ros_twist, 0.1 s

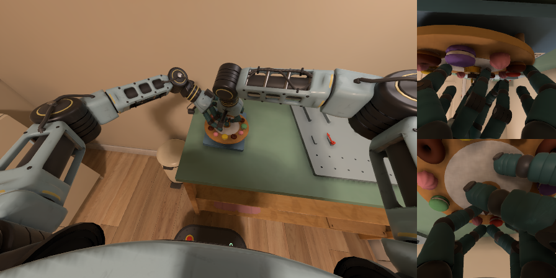R 550 -37 64, 43 -14 -89, 31 95 0, 9, tips 18 -12 131, 19 13 131, -19 7 131, -19 -7 131. L 542 -11 66, -6 -80 -60, 100 -7 -2, 99, tips 18 59 131, 19 -56 131, -19 -55 131, -19 56 131. Base. Camera 126 9 455, 60 6 -80, 11 -99 0

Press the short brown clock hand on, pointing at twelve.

right_twist: {linear: {x: -0.002, y: 0.004, z: -0.009}, angular: {x: 0.00, y: 0.00, z: 0.00}}
right_gripper: {position: 0.000}
right_thumb: {thumb_x: -0.007, thumb_y: 0.030, thumb_z: -0.022}
right_index: {index_x: 0.000, index_y: -0.043, index_z: -0.031}
right_middle: {middle_x: 0.000, middle_y: -0.045, middle_z: -0.033}
right_ring: {ring_x: 0.000, ring_y: 0.043, ring_z: -0.033}
left_twist: {linear: {x: 0.000, y: 0.000, z: 0.000}, angular: {x: 0.00, y: 0.00, z: 0.00}}
left_gripper: {position: 0.098}
left_thumb: {thumb_x: 0.000, thumb_y: 0.000, thumb_z: 0.000}
left_index: {index_x: 0.000, index_y: 0.000, index_z: 0.000}
left_middle: {middle_x: 0.000, middle_y: 0.000, middle_z: 0.000}
left_ring: {ring_x: 0.000, ring_y: 0.000, ring_z: 0.000}
cmd_vel: {linear: {x: 0.000, y: 0.000}, angular: {z: 0.00}}
